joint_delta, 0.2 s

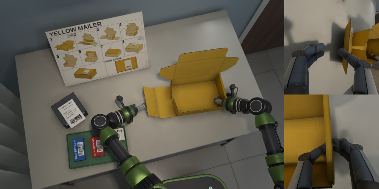R joints -1 -4 92 45 -65 66, 549 -143 831, 53 1 -85, 2 -100 0, 6, tips 0 -14 145, 12 9 146, -12 9 146. L joints 29 9 69 76 -96 55, 551 259 851, 43 -51 -75, 1 -83 56, 36, tips 0 26 144, 12 -26 147, -12 -27 146. Torso joints 705. Base. Camera 158 316 2144, 33 -6 -94, -14 -99 1

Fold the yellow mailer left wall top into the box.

R499501499501500500494t500505498i500493497m500497499 L490511438584490492505t500504501i500499499m500499500
